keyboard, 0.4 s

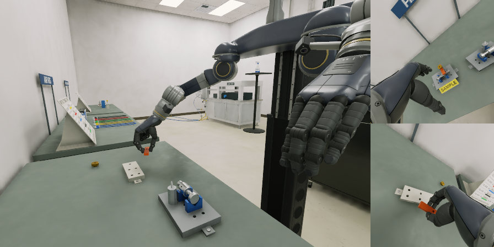R -159 246 691, 0 100 0, -99 0 -14, 14, tips 15 32 124, 23 60 125, 7 61 125, -10 43 56, -22 42 51. L 191 100 255, 0 100 0, 89 0 46, 96, tips 15 12 123, 21 -106 124, 4 -106 125, -13 -107 122, -28 -104 102. Base. Camera 1178, 0 21 98, 100 2 0

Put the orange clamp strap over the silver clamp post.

R> d22 r7 s41 q17 x14
